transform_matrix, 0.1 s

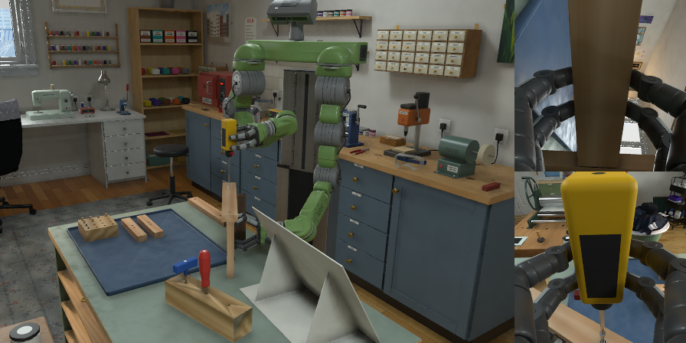R 443 -11 394, 92 -36 -17, -37 -93 0, 34, tips 18 -24 145, 18 26 146, -18 26 145, -18 -24 145. L 527 69 98, 66 -75 -3, 2 -1 100, 42, tips 17 30 144, 18 -28 144, -18 -29 144, -18 30 145. Base. Camera 1688 1002 747, -78 -56 -28, -58 81 2
right matrix: 0.160 -0.365 0.917 0.443 -0.058 -0.931 -0.361 -0.011 0.985 0.005 -0.170 0.394; gripper: 0.034; thumb: 0.018 -0.024 0.145; index: 0.018 0.026 0.146; middle: -0.018 0.026 0.145; ring: -0.018 -0.024 0.145
left matrix: 0.753 0.024 0.658 0.527 0.658 -0.013 -0.753 0.069 -0.009 1.000 -0.026 0.098; gripper: 0.042; thumb: 0.017 0.030 0.144; index: 0.018 -0.028 0.144; middle: -0.018 -0.029 0.144; ring: -0.018 0.030 0.145
base: 0.000 0.000 0.000

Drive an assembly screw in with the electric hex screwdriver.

right matrix: 0.161 -0.365 0.917 0.442 -0.058 -0.931 -0.361 -0.011 0.985 0.005 -0.171 0.391; gripper: 0.019; thumb: 0.018 0.021 0.119; index: 0.018 -0.035 0.095; middle: -0.018 -0.033 0.094; ring: -0.018 0.034 0.099
left matrix: 0.752 0.029 0.658 0.526 0.659 -0.014 -0.752 0.069 -0.013 0.999 -0.030 0.096; gripper: 0.028; thumb: 0.018 -0.018 0.119; index: 0.020 0.032 0.099; middle: -0.016 0.031 0.099; ring: -0.015 -0.031 0.100
